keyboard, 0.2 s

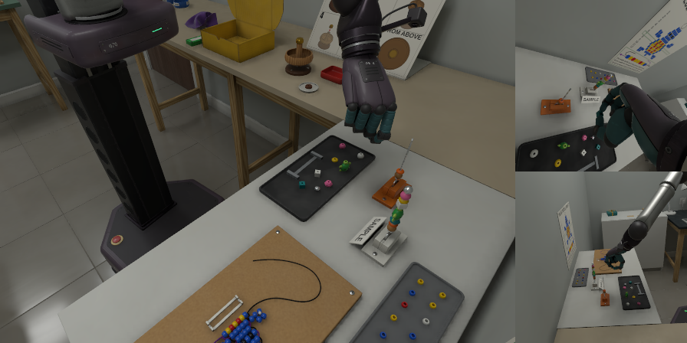R 182 331 439, -1 100 0, 15 0 -99, 4, tips 18 33 107, 19 58 108, 6 45 63, -10 42 56, -22 42 51. Camera 477, -3 68 73, 100 4 0

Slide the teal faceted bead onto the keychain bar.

> d35 r2 s3 q4 x4
